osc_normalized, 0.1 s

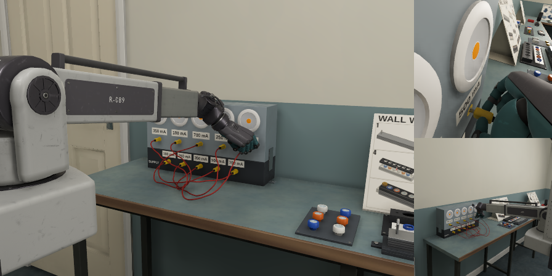R 829 2 937, 49 9 -87, 16 -99 -1, 0, tips 17 36 104, 19 59 104, 7 32 70, -8 29 64, -17 31 56. Base. Camera -220 -567 1205, 81 56 -18, 57 -82 1

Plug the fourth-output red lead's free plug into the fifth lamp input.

[0.000, 0.000, 0.000, 0.000, 0.000, 0.000, 1.00, -0.001, 0.006, -0.007, 0.000, -0.007, -0.006, 0.000, 0.000, 0.000, 0.000, 0.000, 0.000, 0.000, 0.000, 0.000, 0.000, 0.000, 0.000]
